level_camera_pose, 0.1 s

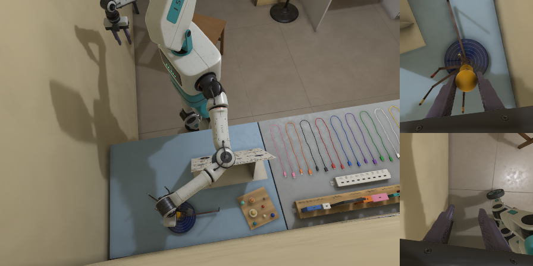R -517 1094 1108, 0 100 0, 100 0 5, 52. L -177 1194 114, 0 100 0, -1 0 -100, 42. Base. Camera 1395, -5 91 41, 100 5 0
R371774527500600500600500505052 L456798278500600500499500400042 B500500500

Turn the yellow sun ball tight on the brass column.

R371773527 L456798278500600500454500411038
